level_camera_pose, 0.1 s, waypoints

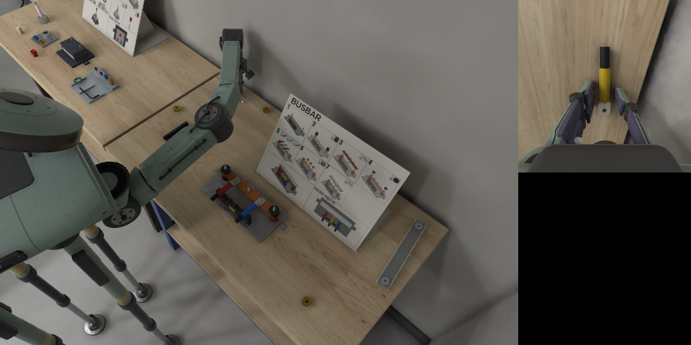R -89 1064 1138, 0 100 0, 62 0 79, 35. Base. Camera 1086, 0 82 58, 100 0 0
R478766534500600500562500579035 B500500500

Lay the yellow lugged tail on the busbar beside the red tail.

R478766534500600500562500579008
